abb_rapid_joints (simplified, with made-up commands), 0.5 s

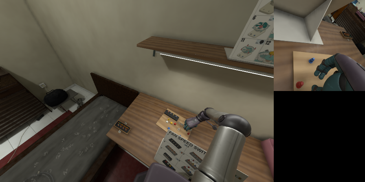R joints 11 75 7 56 15 79 -149, 568 -8 74, 0 1 -100, -70 71 0, 20, tips 15 29 124, 24 64 125, 7 64 126, -10 40 66, -22 39 59. Torso joints 805. Base. Camera 14 197 896, 62 38 -69, 52 -85 0
MoveAbsJ [11.1,75.0,7.2,56.2,15.4,79.4,-149.0], v10, fine, tool0;
g_MoveTo 19.5;
Set_thumb [14.9,29.4,124.5];
Set_index [23.7,64.0,125.2];
Set_middle [6.6,63.9,125.6];
Set_ring [-9.6,40.2,66.1];
Set_little [-21.5,39.0,59.4];
Set_torso [805.0];
Set_base [0.0,0.0,0.0];

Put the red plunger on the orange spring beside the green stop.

MoveAbsJ [13.1,76.6,6.7,56.0,14.6,78.5,-150.7], v60, fine, tool0;
g_MoveTo 19.3;
Set_thumb [15.1,29.2,124.5];
Set_index [24.0,63.7,125.2];
Set_middle [6.7,63.5,125.6];
Set_ring [-9.6,40.4,66.2];
Set_little [-21.4,39.0,59.5];
